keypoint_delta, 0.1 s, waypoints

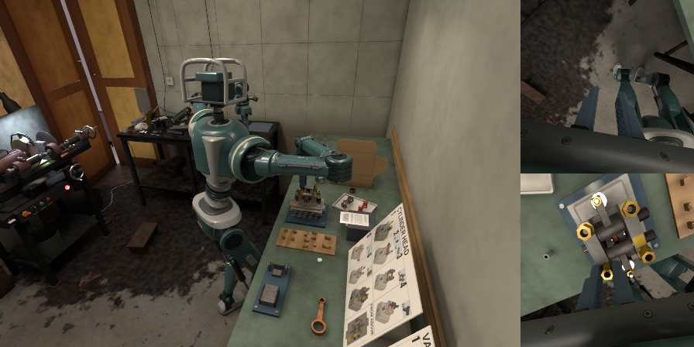R 156 733 1134, 0 100 -1, -49 -1 -87, 15. L -116 590 1534, 0 100 0, 44 0 -90, 24. Base. Camera 882, -3 51 86, 100 6 0

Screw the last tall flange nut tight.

R499499500507500509498500494 L501500500498501501498500501 B500500500
